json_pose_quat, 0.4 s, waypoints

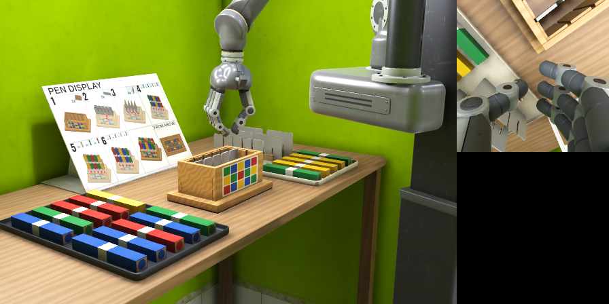R 592 62 144, 4 3 -100, 30 95 4, 12, tips 0 -19 176, 30 17 178, 0 17 178, -30 17 178. Base. Camera -644 863 433, 82 -53 -24, -54 -84 0
{"arm": {"position": [0.592, 0.062, 0.144], "rotation": [0.015, 0.150, 0.988, 0.020], "gripper": 0.012, "thumb": [0.000, -0.019, 0.176], "index": [0.030, 0.017, 0.178], "middle": [0.000, 0.017, 0.178], "ring": [-0.030, 0.017, 0.178]}, "base": [0.000, 0.000, 0.000]}

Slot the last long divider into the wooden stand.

{"arm": {"position": [0.650, 0.006, 0.145], "rotation": [0.006, -0.066, 0.998, 0.007]}}
